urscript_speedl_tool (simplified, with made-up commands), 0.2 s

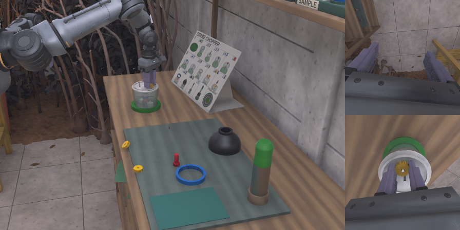R -100 596 1504, 0 100 0, -58 0 -81, 28. L -649 576 1714, 0 100 0, -100 0 3, 94. Base. Camera 716, 0 45 89, 100 0 0

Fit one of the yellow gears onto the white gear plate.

right: speedl(in_tool([-0.001, -0.001, 0.009, 0.00, 0.00, 0.00]), a=5)
right: rq_move(193)
left: speedl(in_tool([0.000, 0.000, 0.000, 0.00, 0.00, 0.00]), a=5)
left: rq_move(0)
set_base([0.000, 0.000, 0.00])
